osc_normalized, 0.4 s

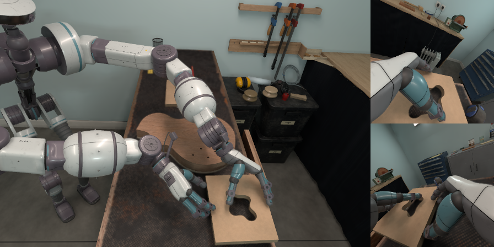R 996 182 67, 58 58 -58, 76 -65 11, 82, tips 16 4 153, 30 107 155, 3 107 154. L 1111 261 85, 57 -59 -57, -63 -76 15, 119, tips 21 10 153, 30 -126 154, 6 -139 152. Camera 1226 -224 750, -50 59 -63, 73 68 6

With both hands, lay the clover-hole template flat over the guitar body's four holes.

[0.002, -0.004, 0.145, 0.000, 0.000, 0.000, 0.00, 0.000, 0.026, -0.001, 0.000, -0.008, 0.000, 0.000, -0.006, -0.005, 0.003, -0.006, 0.140, 0.000, 0.000, 0.000, -0.78, 0.000, 0.000, 0.000, 0.000, 0.000, 0.000, 0.000, 0.063, -0.008]
